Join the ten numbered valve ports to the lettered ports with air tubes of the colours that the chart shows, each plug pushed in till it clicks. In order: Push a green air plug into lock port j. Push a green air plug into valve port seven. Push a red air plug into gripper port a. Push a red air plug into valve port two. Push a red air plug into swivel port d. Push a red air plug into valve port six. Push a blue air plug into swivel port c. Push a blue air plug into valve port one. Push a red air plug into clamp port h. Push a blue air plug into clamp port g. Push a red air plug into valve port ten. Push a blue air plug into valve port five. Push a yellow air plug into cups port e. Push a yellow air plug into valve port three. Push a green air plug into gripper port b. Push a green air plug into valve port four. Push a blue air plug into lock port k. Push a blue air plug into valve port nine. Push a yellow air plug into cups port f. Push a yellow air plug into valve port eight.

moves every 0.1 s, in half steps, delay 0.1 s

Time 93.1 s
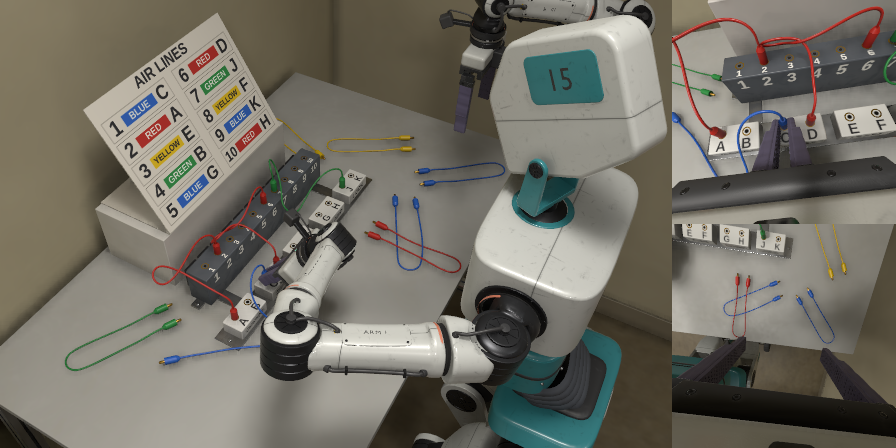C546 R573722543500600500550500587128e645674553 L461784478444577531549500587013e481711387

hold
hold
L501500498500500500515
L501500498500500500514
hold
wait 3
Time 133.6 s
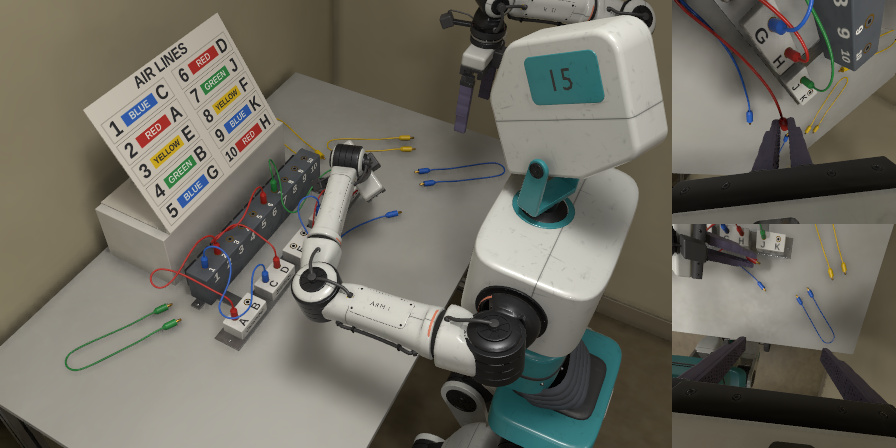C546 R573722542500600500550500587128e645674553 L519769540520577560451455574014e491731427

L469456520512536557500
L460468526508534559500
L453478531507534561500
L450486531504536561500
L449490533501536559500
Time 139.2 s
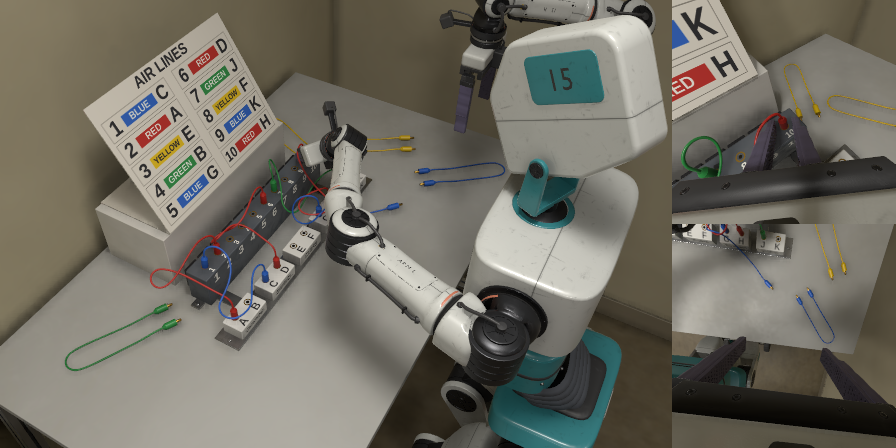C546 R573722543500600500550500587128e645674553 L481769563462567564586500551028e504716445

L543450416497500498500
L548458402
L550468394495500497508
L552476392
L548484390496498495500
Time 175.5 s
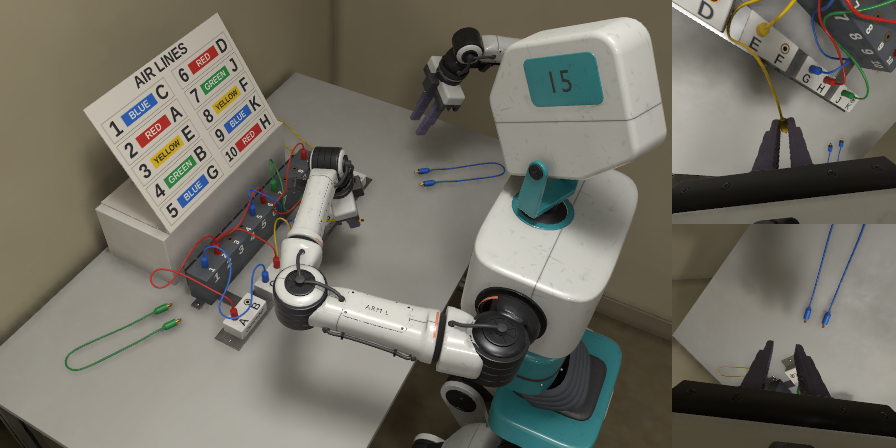C546 R549759578470594517524525406036e644708567 L507770507517592535485468593014e484714409

L412460440506520562500
L401468457502520564500
L392474474499520565500
L385484494495516564500
L381490508493514563500
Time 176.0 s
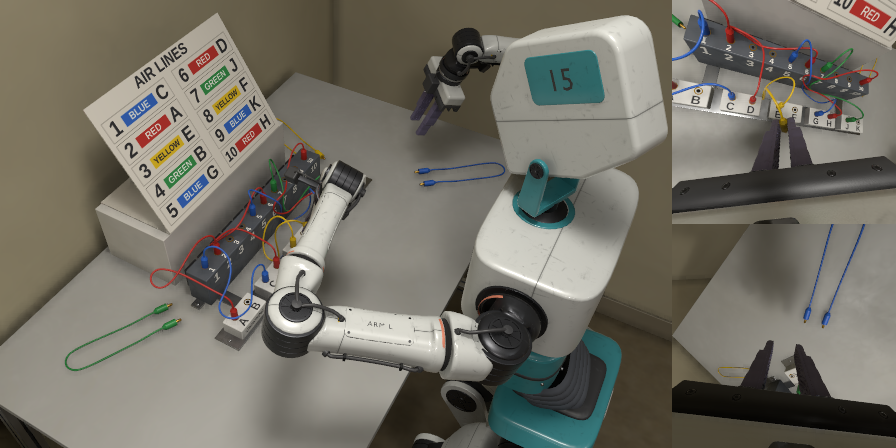C546 R549759578470594517524525406036e644707567 L481760493470585543526464590014e482705392

L379490514490512561500
L381492515488510557500
L389504514489508548500
L404520512490506539500
L437536508494502523500
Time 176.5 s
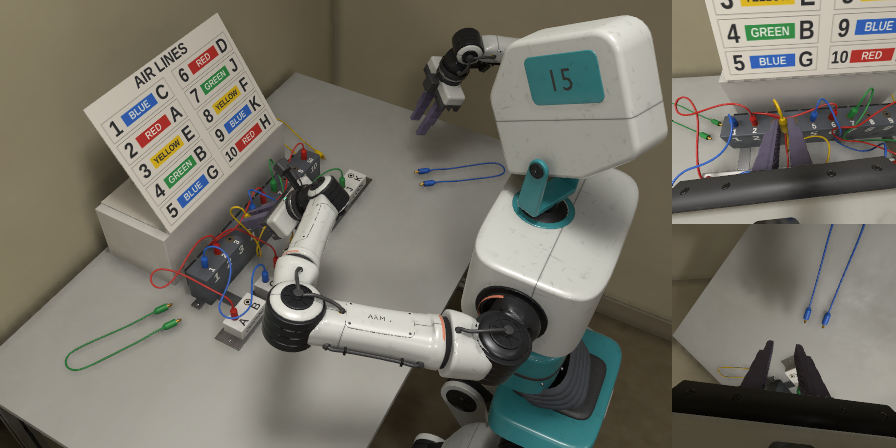C546 R549759578470594517524525406036e644707567 L449758496434563541548493587014e482705395

L472544505
L492528502502500501500
L498510499
hold
hold
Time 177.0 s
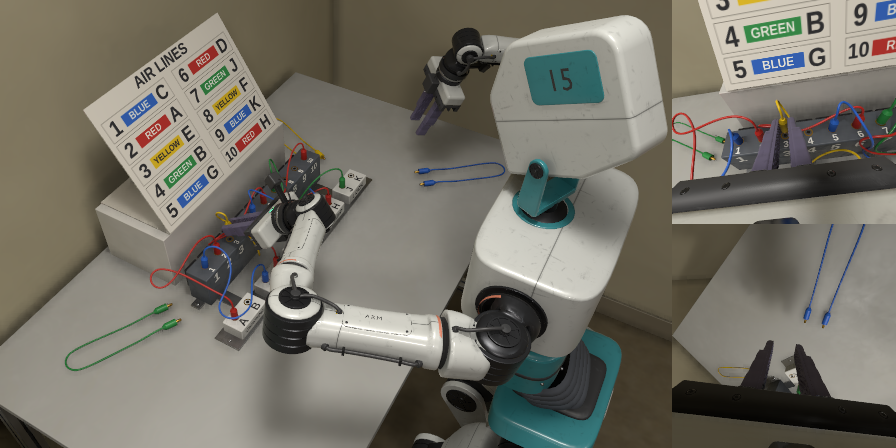C546 R549759578470594517524525406036e644707567 L440765497429557541549500587014e482710397

L500512500
L501522498
L501522498
L501516498
L501514498
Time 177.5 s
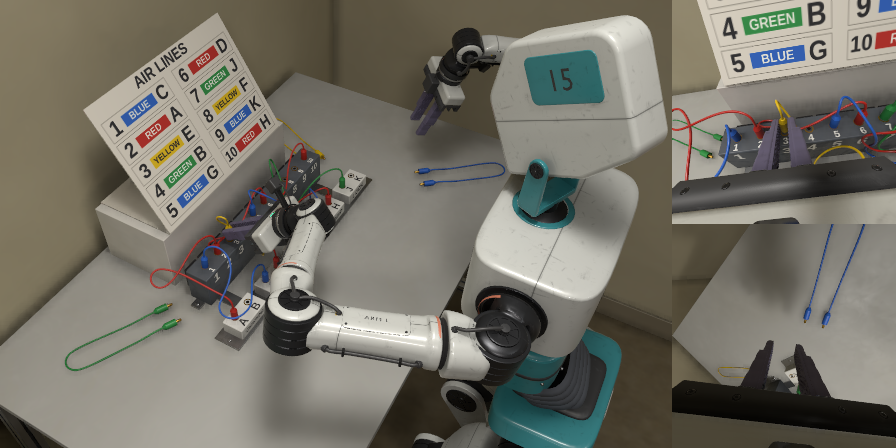C546 R549759578470594517524525406036e644707567 L440768497428557541549500587014e482711397

hold
hold
L503518502
L503528502
L504532501
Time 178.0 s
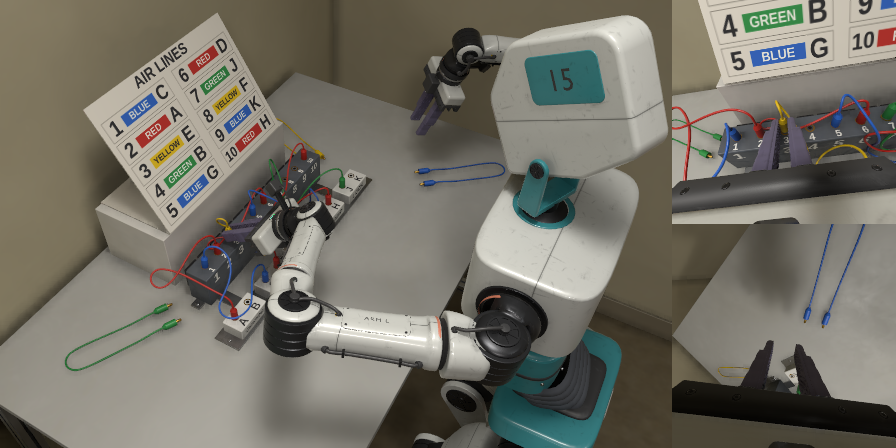C546 R549759578470594517524525406036e644707567 L440769497428556541549500587014e481712397

L503536499
L502532501
L502528501
L502514501
L503500499
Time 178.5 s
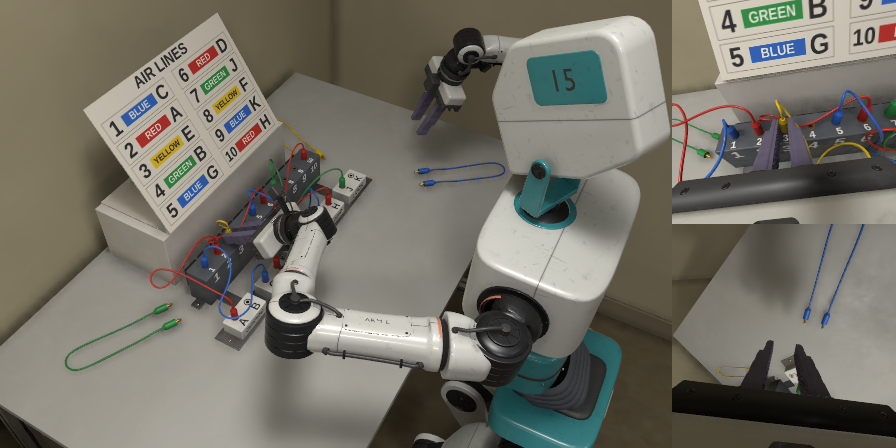C546 R550758578470594517524525406036e644707567 L440771497427555541549500587014e481714398

R499500502 L504496501e501484498
hold
hold
hold
L500500500500500500500
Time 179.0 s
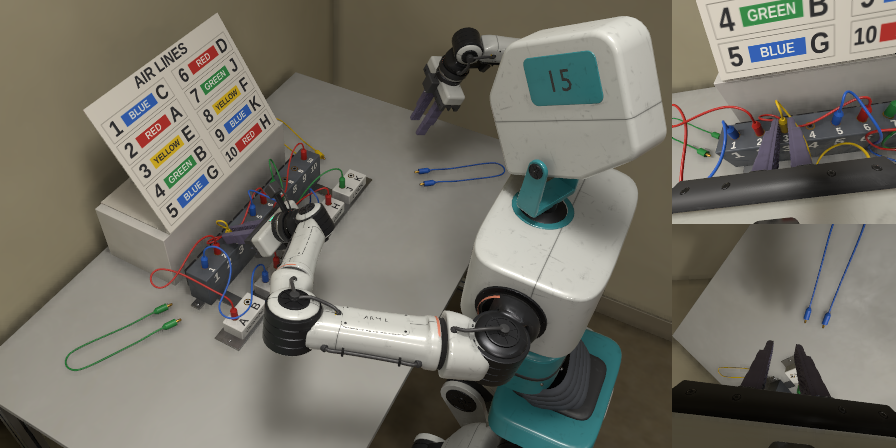C546 R549759579470594517524525406036e644707567 L440771497428557540549500587014e482712398

hold
hold
hold
L501500498500500500515
L501500498500500500514
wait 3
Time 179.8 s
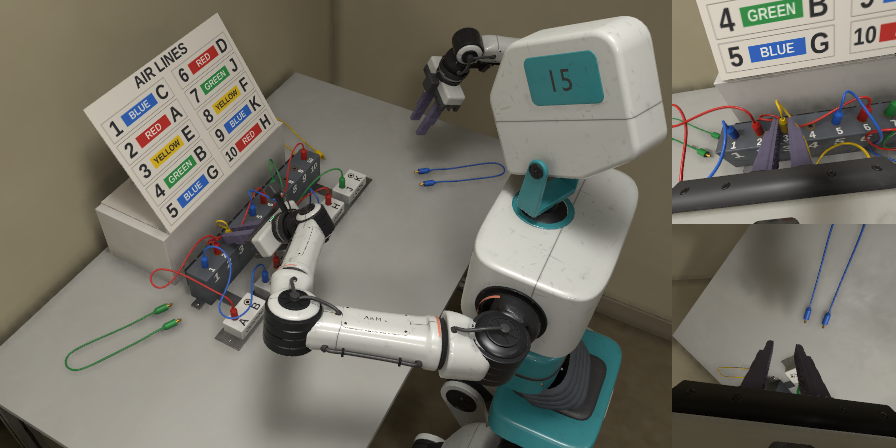C546 R549759579470594517524525406036e644707567 L440771497428557541549500587022e482712397

hold
L502498501
L517482492499500497500
L537462482498500496500
L555454458496500495500
L572462438494500491500
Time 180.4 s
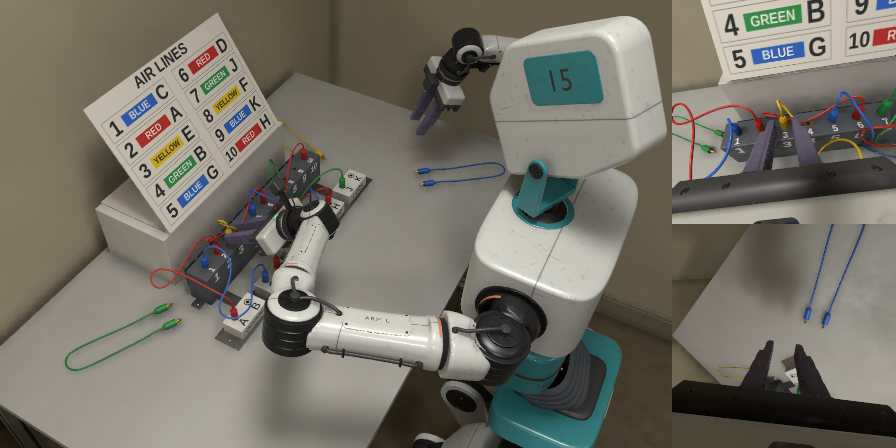C546 R549759579470594517524525406036e644707567 L444767495429558540549500587028e482709395

L577482419493500488500
L576502406492498487508
L569514402496496485500
L564518403500490483500
L545518412510474478500
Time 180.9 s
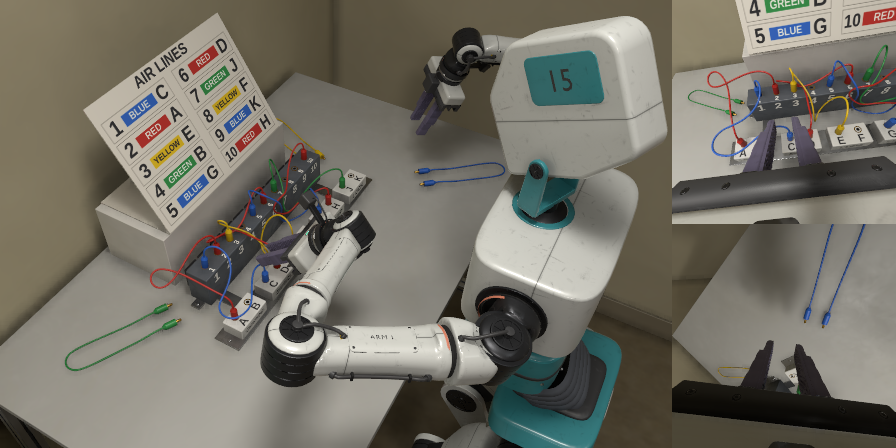C546 R549759579470594517524525406036e644707567 L464763473435567537549499587029e483704378

L526516423524456473500e513512446
L508516431529446471500e513516453
L498514436531444475500e514518451
L487514441531444475500
L481510446532442478500
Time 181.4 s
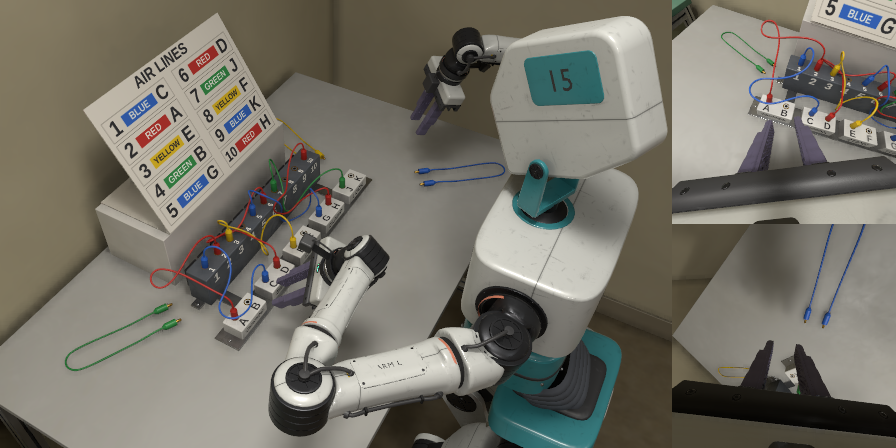C546 R549759579470594517524525406036e644707567 L470767452439574528509472595036e487708362

L479510449531442480500
L478510451531442480500
L477508453530442481500
L478508454530442484500
L476508457529440486500
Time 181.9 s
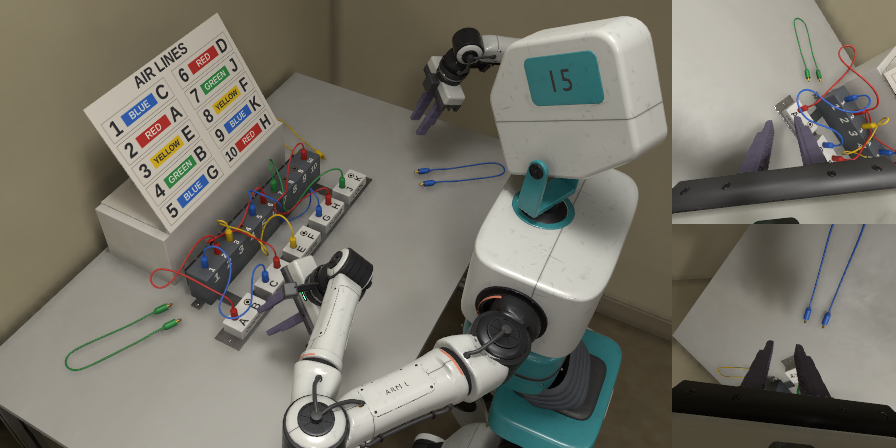C546 R549759579470594517524525406036e644707567 L464769438442580518453449572036e491713351

L472510459529440486500
L467510467528440488500e507498490
L461508476530438489500e499498504
L456506490528438490500
L456510501527438492500
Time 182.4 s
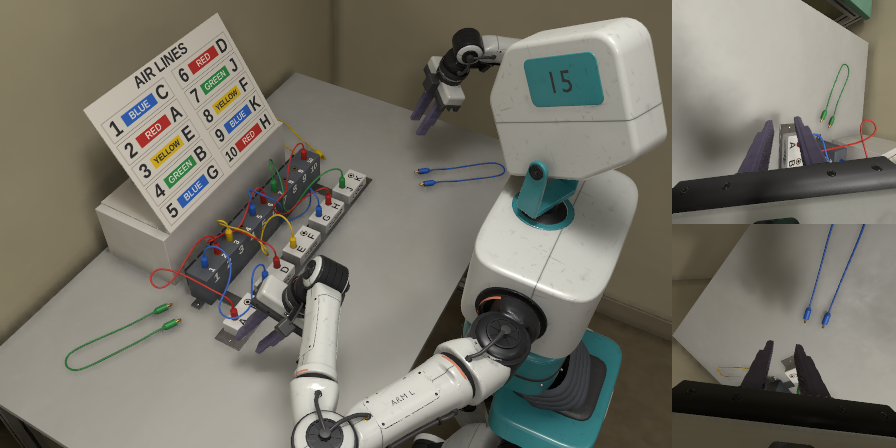C546 R549759579470594517524525406036e644708567 L456772428445583508419445518036e494715347

L456508511526438494500
L458504520527438496500
L458504522527438496500
L458504527526438498500
L459504528524436500500e477500559
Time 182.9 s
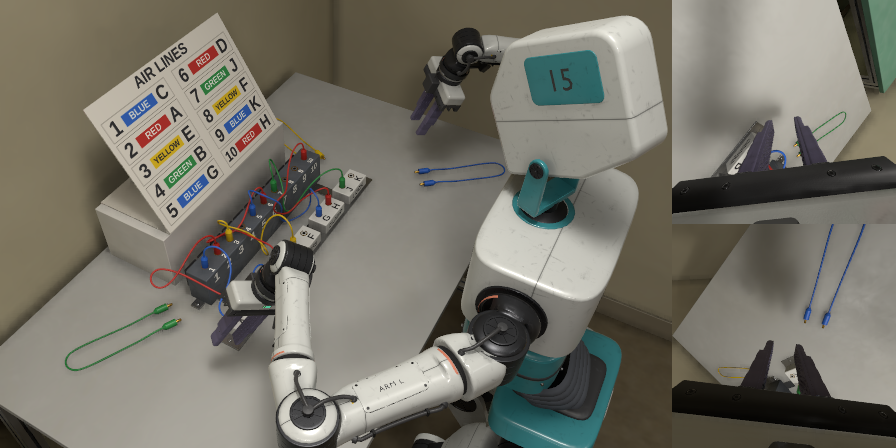C546 R549759579470594517524525406036e644707567 L444774431449586498423454456036e488717358

L461502529524436500500
L459502528525436502500
L456506528524436504500
L455506530523438506500
L457506531523436506500
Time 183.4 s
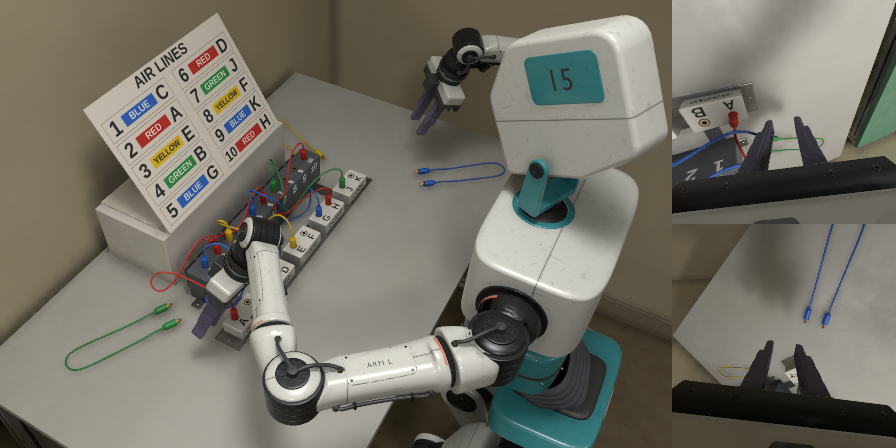C546 R549759579470594517524525406036e644707567 L432775439454588488466470411036e482718374

L454508532522436507500
L451512532520436509500
L450514534520438509500
L449516536519440511500
L454518532515448510500
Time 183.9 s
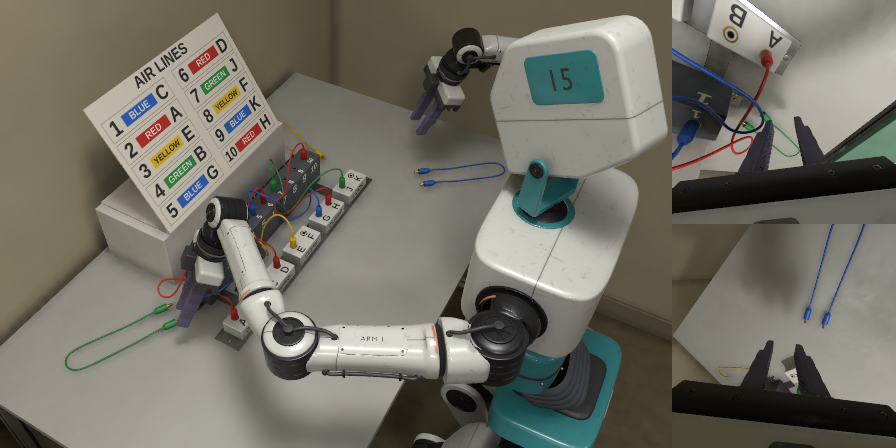C546 R549759579470594517524525406036e644707567 L420778448459589479526489404036e481721395

L462518527512458511500
L474510516507476507500
L488502507502492504500
hold
hold
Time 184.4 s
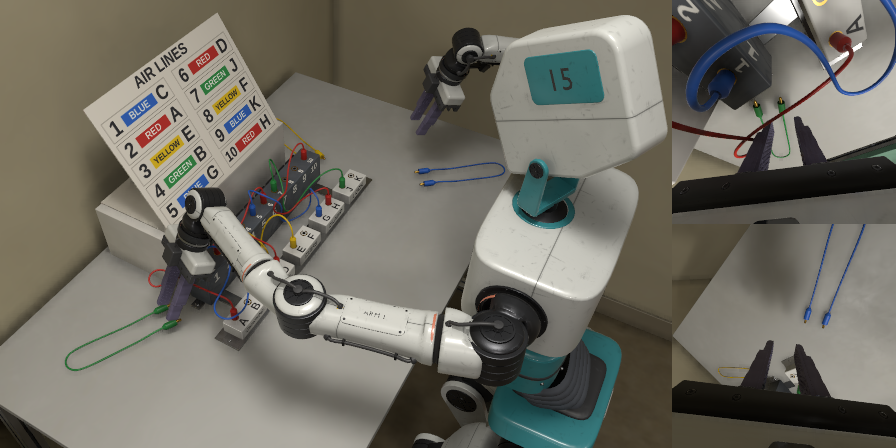C546 R549759579470594517524525406036e644707567 L412781453462589474556499417036e484722412

L497520498501502503488
L495540497500502500500
L495550497500502500500
L496548499500502500500
L497538498
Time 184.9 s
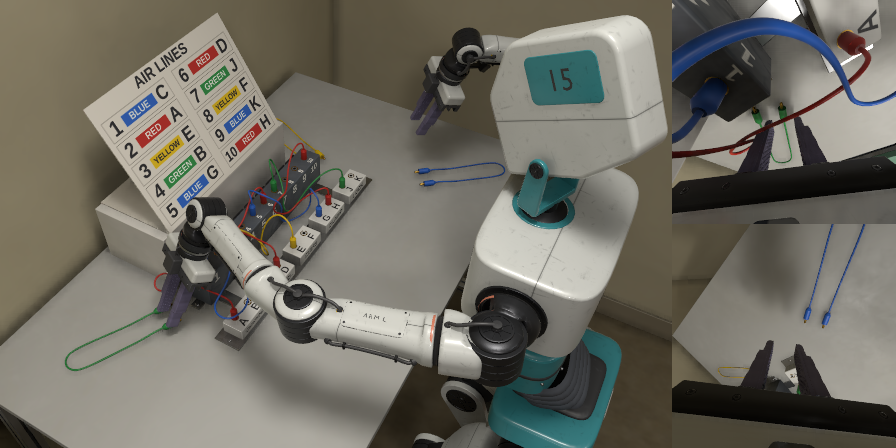C546 R549759579470594517524525406036e644707567 L411788453461588474555500416036e485726412

L498526499
L499512502
hold
hold
L502504501500502500477
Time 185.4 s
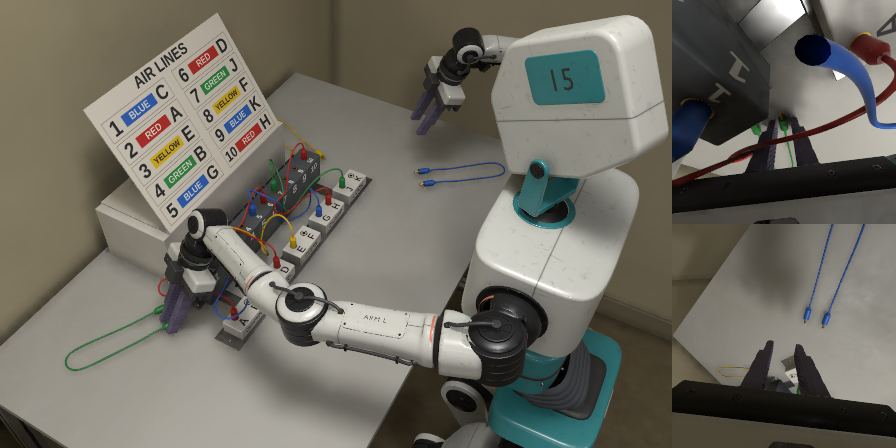C546 R549759578470594517524525406036e644707567 L410794453461588474555500416023e485728413

hold
hold
hold
hold
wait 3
L507482493501502498500
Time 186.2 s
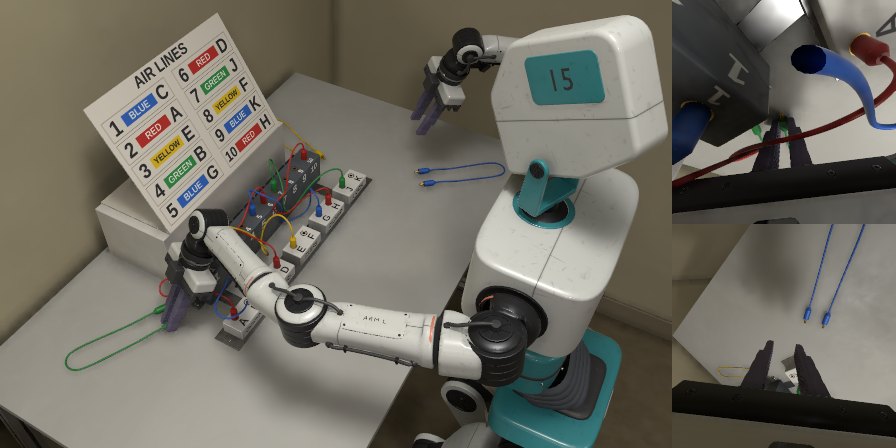C546 R549759579470594517524525406036e644707567 L411794453460588475554500416013e485728412

L517462482501508498500
L531462465501514498500
L549478453501520496500
L563490444502524494500
L576496438502530494500
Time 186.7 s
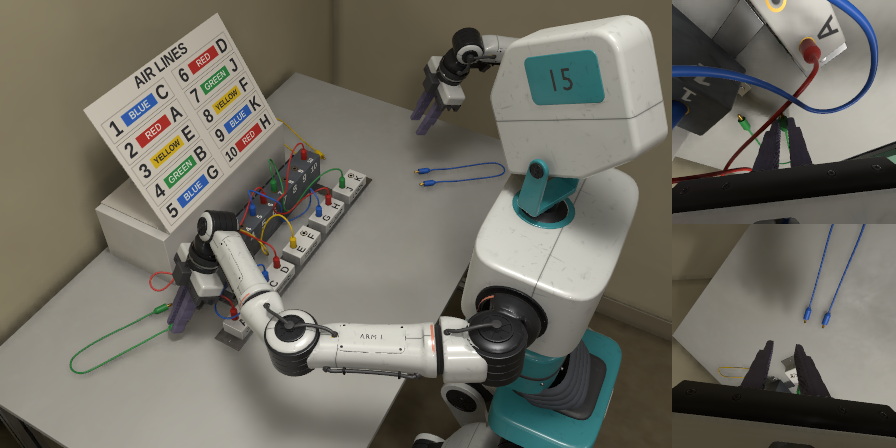C546 R549759579470594517524525406036e644707567 L417787446458589480545500411013e481726394

L586498438501536496500
L592500439499540494500e528490377
L595502439499542494500
L593502435499544497500
L586502428500542500500
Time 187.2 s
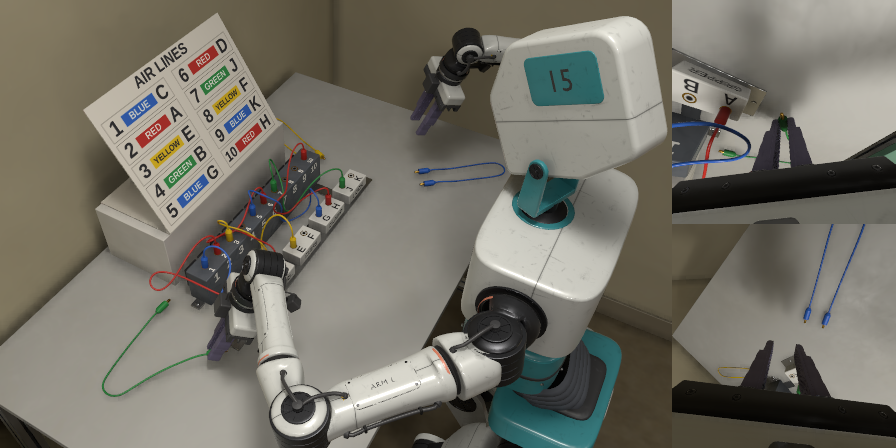C546 R549759579470594517524525406036e644708567 L440786430456590495512500401013e487725360

L570500415500540500500
L556504407499538502500
L545510409501532503500
L533522423501524503500
L518534452499516502500
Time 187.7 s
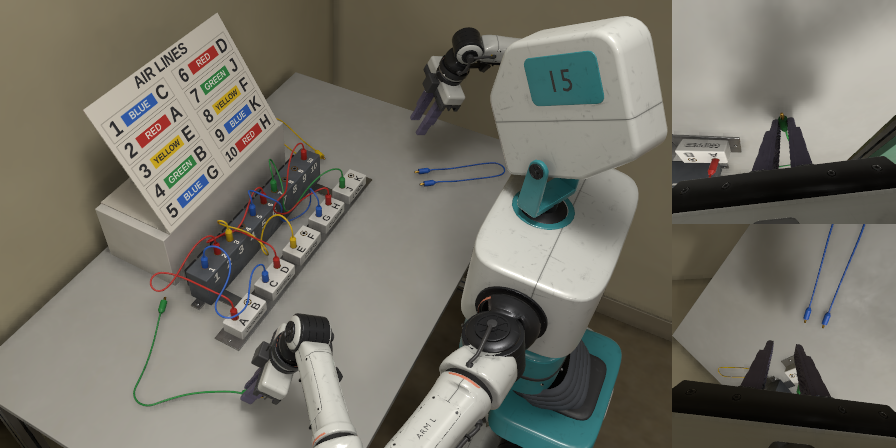C546 R549759578470594517524525406036e644708567 L458788407455589511476500403013e512720328

L507536478
L503520492500502500500
hold
L500500500
hold
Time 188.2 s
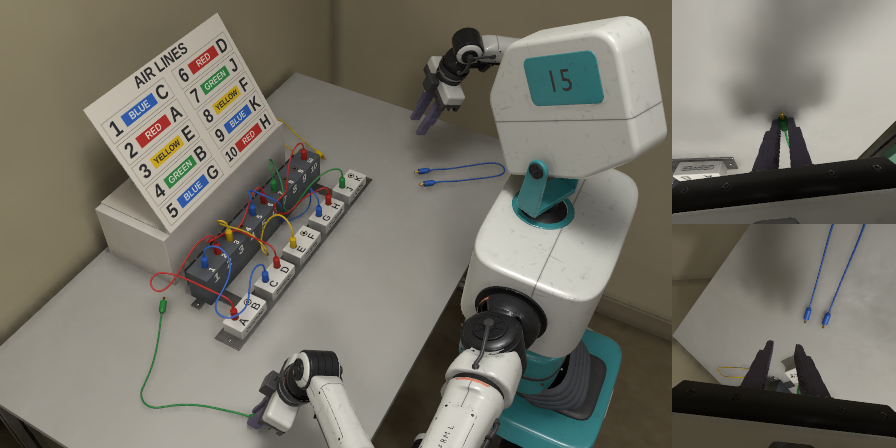C546 R549759579470594517524525406036e644707567 L461794400455588515468500405013e520718322

L500500500500500500514
L500500500
hold
hold
hold
hold
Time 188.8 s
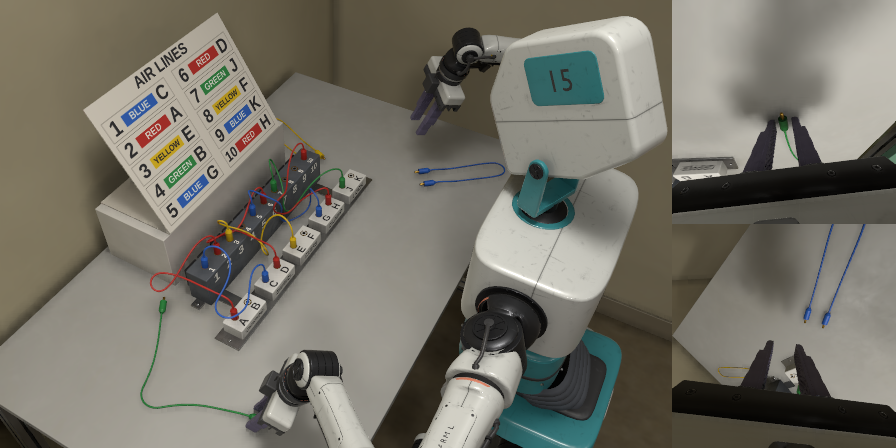C546 R549759579470594517524525406036e644707567 L461794400455588515468500405027e520718323

L503490499
L509464497499500497500
L514450493495500487500
L510460492487498462500
L504476498482498442500
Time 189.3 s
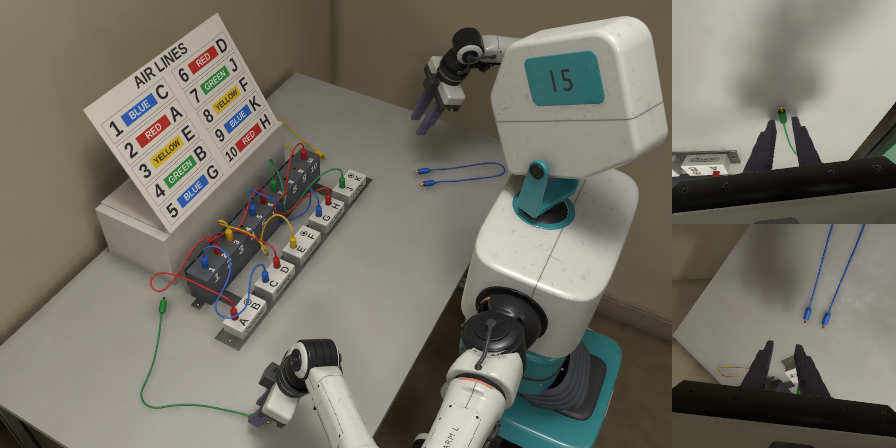C546 R549759578470594517524525406036e644707567 L463786399462592512469500405027e521717322

L502482501479500432500
L501482503477502431509e399510591
L498484503477502434500e406502603
L493488503478500439500
L492494504483500450500e441504593
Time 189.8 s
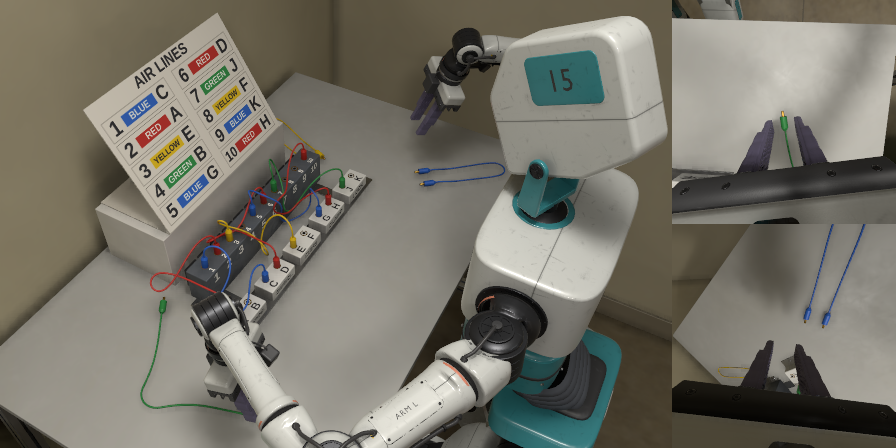C546 R549759579470594517524525406036e644707567 L463782399523597493468500405036e497720343

L492500504487500459500e455494583
L492504502486500464500e463482583
Re500502500 L492502502489500470500e469470581
L492500502491500477500e479466573
L493500500492500480500e485470575
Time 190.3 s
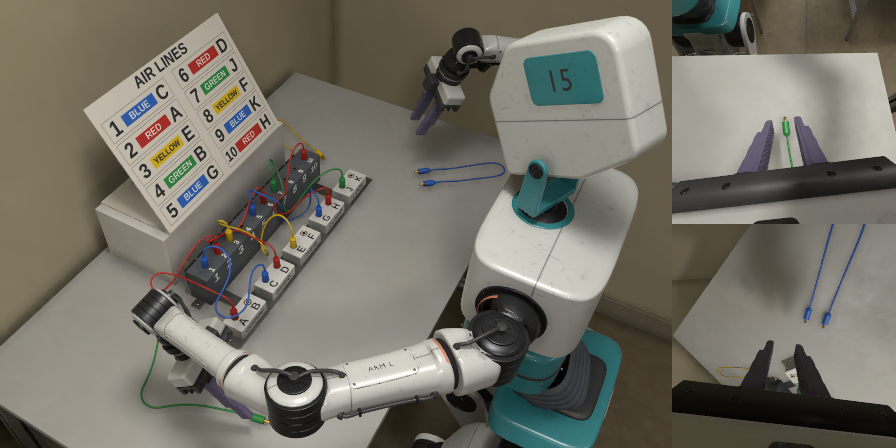C546 R549759579470594517524525406036e644707567 L461781400556581482468501405036e484717368

L493502500492500483500e484476584
L493500500495500489500e492484562
hold
L498500499
L498502499
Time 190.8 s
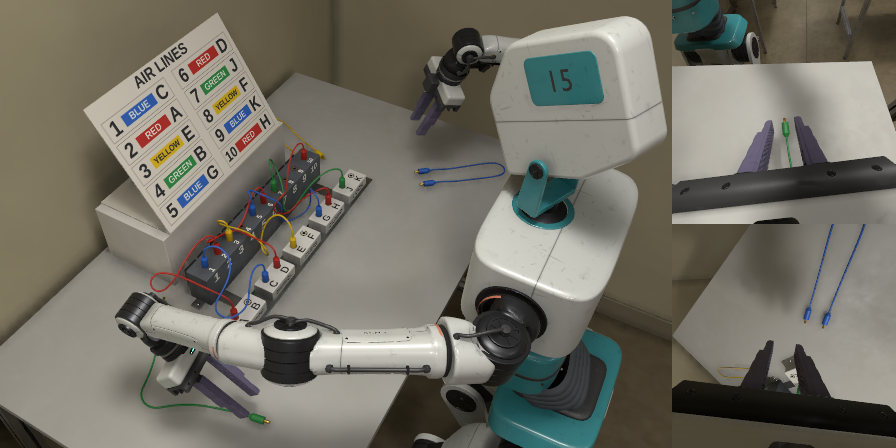C546 R549759579470594517524525406036e644708567 L459781400565573479468500405036e481712384

L500502500500500500487
L504512498
L509530497
L512542496
L511546498
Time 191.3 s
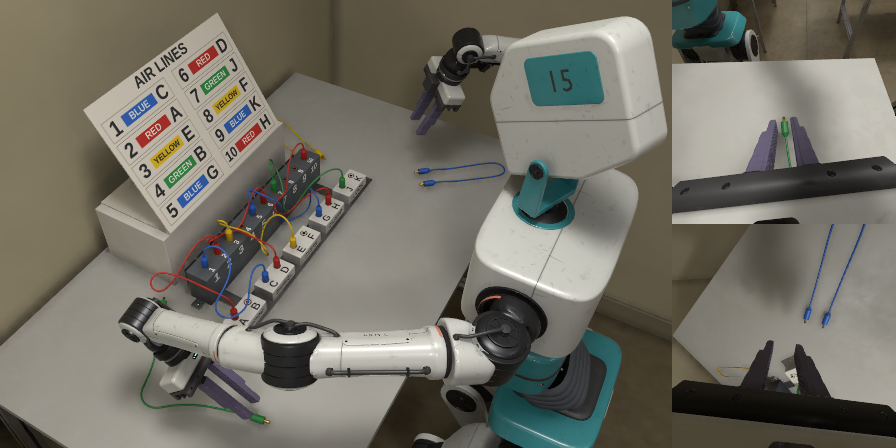C546 R549759579470594517524525406036e644708567 L460785400565573479468500405023e481714383

L507540500
L504532501
L499518502
L500508500
hold
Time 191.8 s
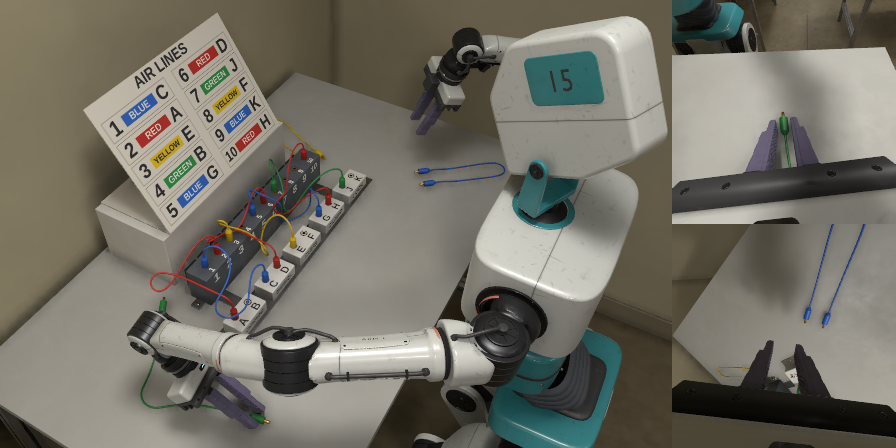C546 R549759579470594517524525406036e644708567 L462793400565573478468500405023e481718383

L500504500500500500477
hold
hold
hold
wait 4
L501474503502500504500
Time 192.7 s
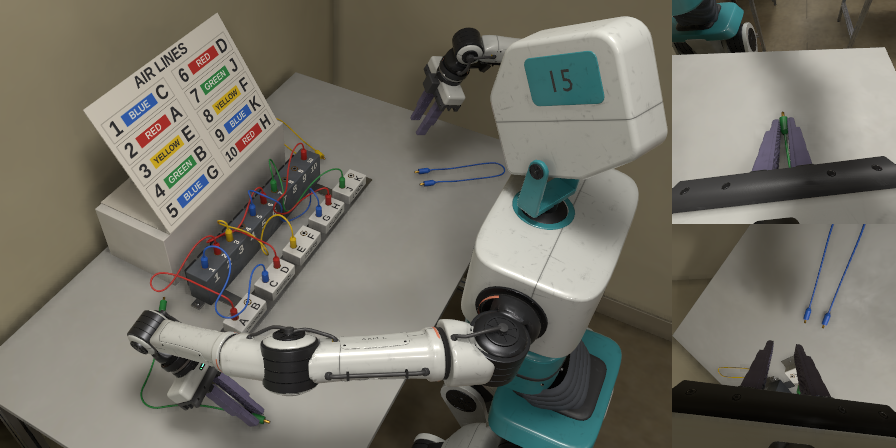C546 R549759579470594517524525406036e644708567 L462793400565573478468500405013e481718383

L500444510507500512500e507440461
L499428533515500527500
L501430559523502540500
L502440579528504551500
L503454594531504557500e536466423
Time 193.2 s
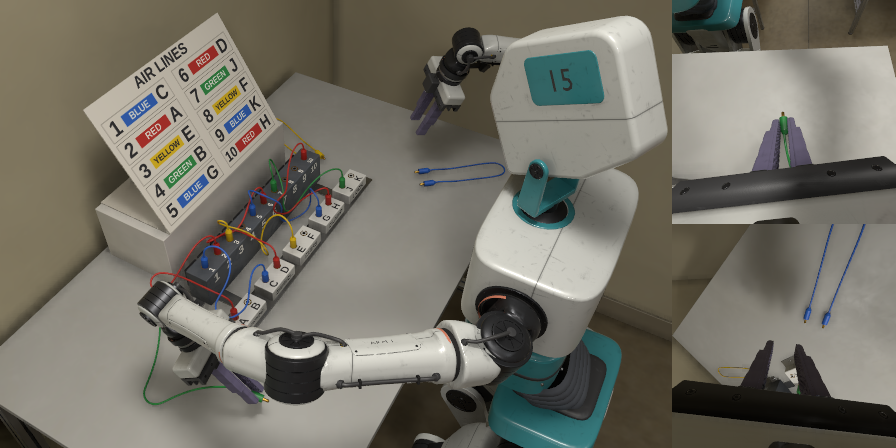C546 R549759579470594517524525406036e644707567 L462780407549586486467504406013e485702371

L502462600532504560500e532488432
L500466599532504563500e528488449
L496470599531506565500e523484467
L491474598528506565500e513486485
L480482600527506564500e500486510
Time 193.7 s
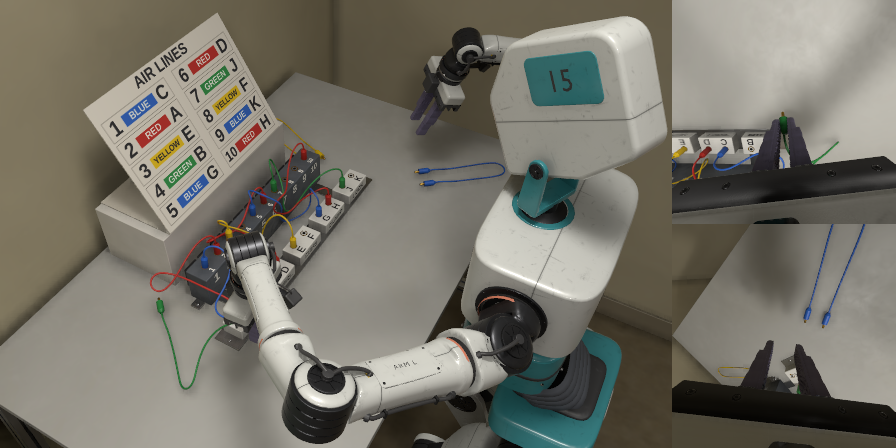C546 R549759578470594517524525406036e644708567 L462769433492599512459508409013e493696355

L468490604525506566500
L462512598522504563500
L462538588518504556500
L474552560514504536500
L489558527508502517500
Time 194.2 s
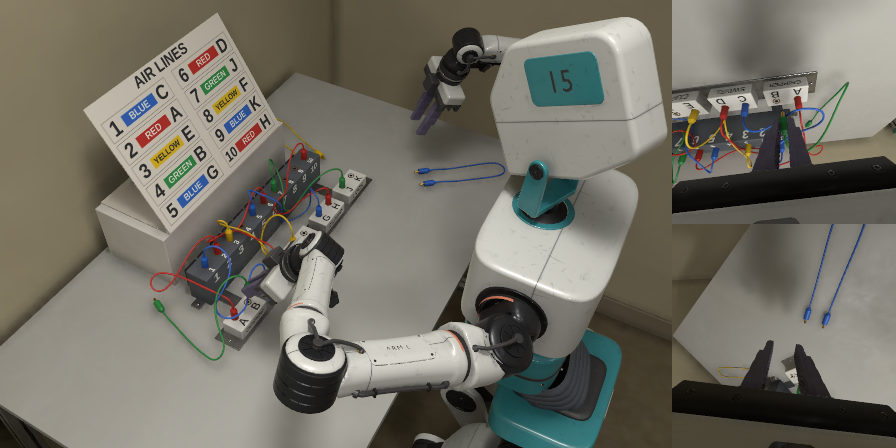C546 R549759579470594517524525406036e644708567 L454770460441574533451501413013e488695367

L496544502
L497520498
hold
hold
hold
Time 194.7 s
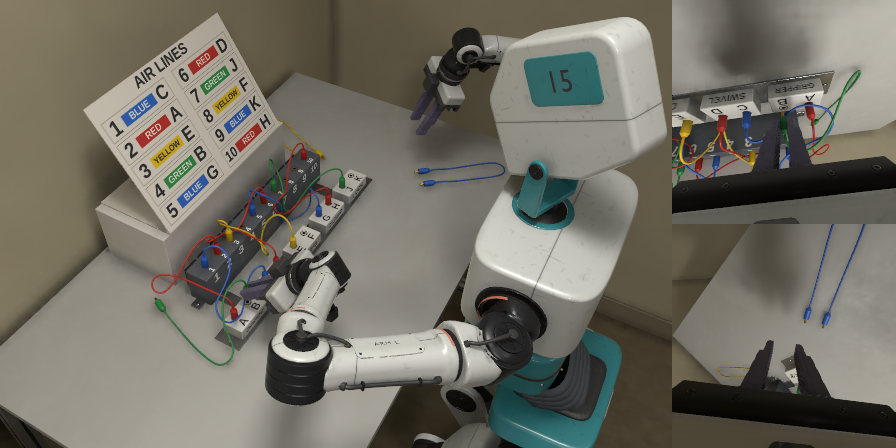C546 R549759579470594517524525406036e644708567 L453778464436568536451500413013e485701371

L499510497e499498504
L498520496
L498520496
L499516497
L501512498
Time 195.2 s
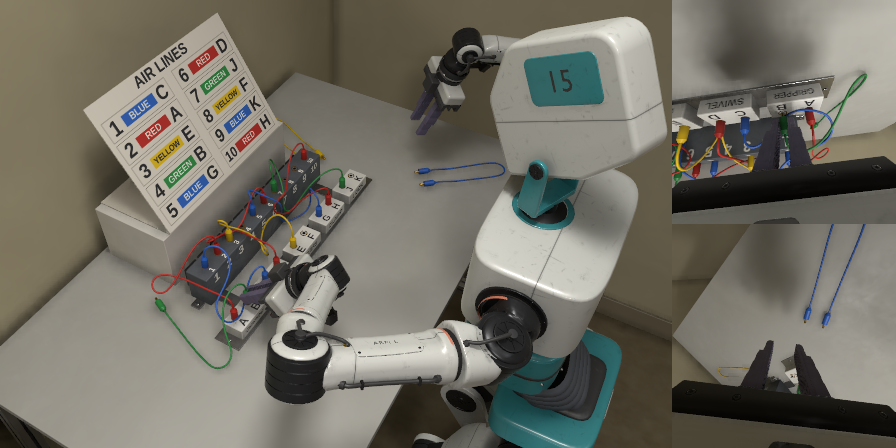C546 R549759579470594517524525406036e644708567 L452781463436568536451500413013e485702372

hold
hold
L501516498
L501526498e496520499
L501532498e494528501
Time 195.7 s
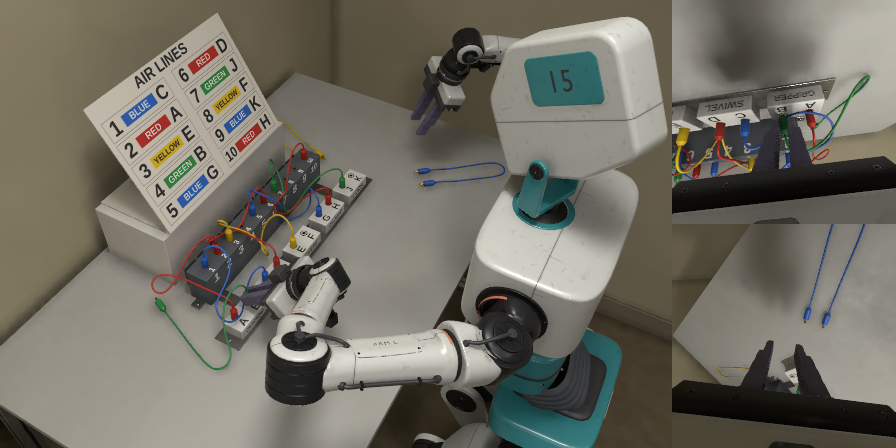C546 R549759578470594517524525406036e644708567 L452782463436567537451500413013e484703372

L501536498e495528504
L501532498e497518498
L501530498
L501514498
L501500498
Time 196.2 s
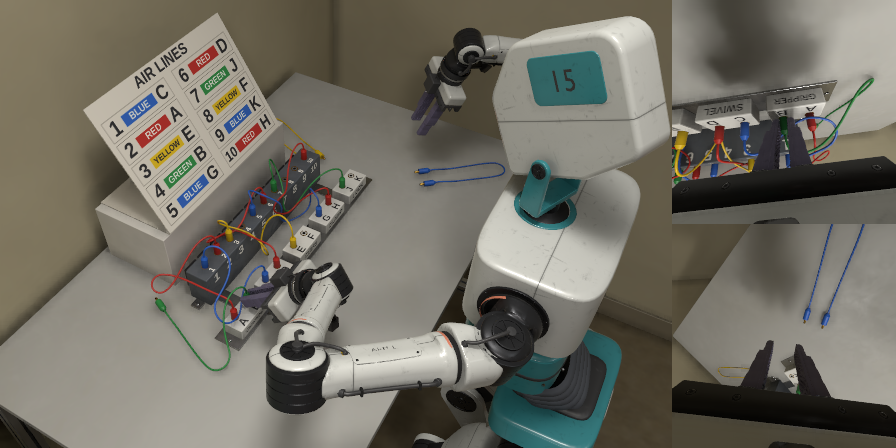C546 R550759578470594517524525406036e644708567 L452783463434565537451500413013e484708371

L501498498497500493500
hold
L500496500
hold
L500496500500500500515
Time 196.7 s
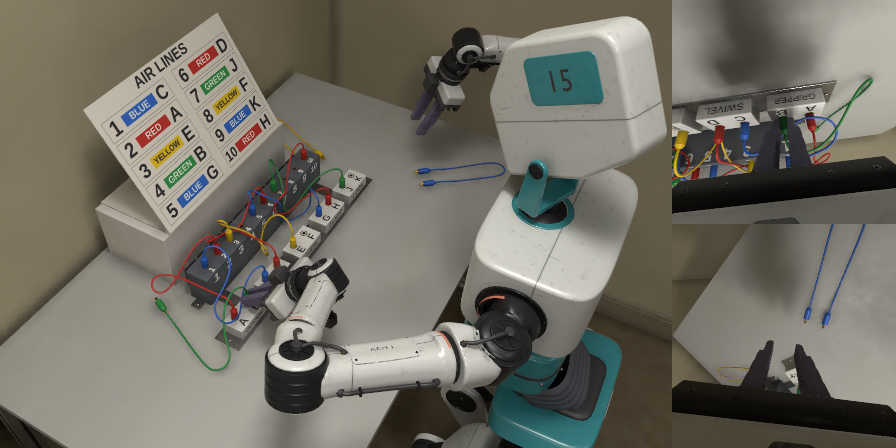C546 R549759579470594517524525406036e644708567 L452783463437569536451500413013e484707371

hold
hold
hold
hold
hold
L504498498
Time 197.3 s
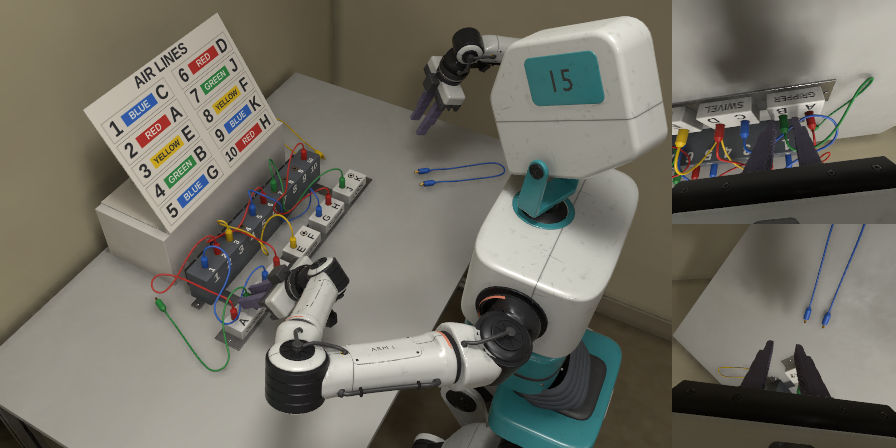C546 R549759579470594517524525406036e644707567 L452782463437568536451500413028e484706371

L517478490
L531454475498500499500
L547442452496500495500e524468446
L556444429496504492500e541472419
L537462404495508494500
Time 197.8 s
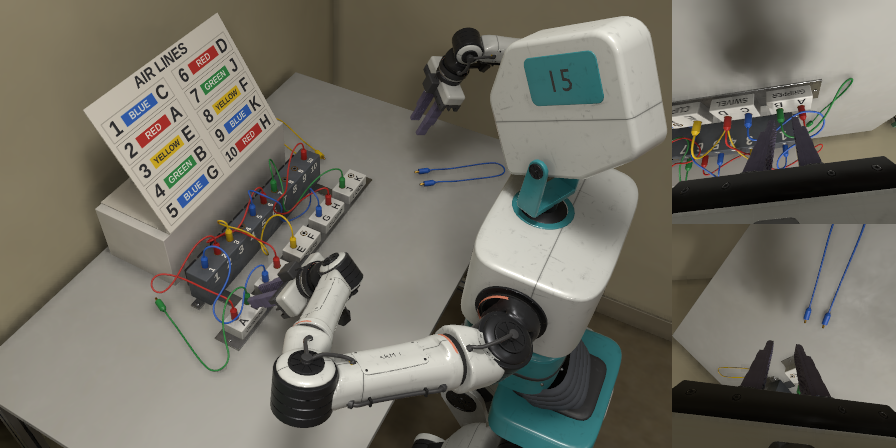C546 R549759579470594517524525406036e644708567 L460772455438570535450500413028e487702364

L506482388495512494509
L467492395495514494500
L433496421495516494500
L407496473493516493500
L394496524493518493500
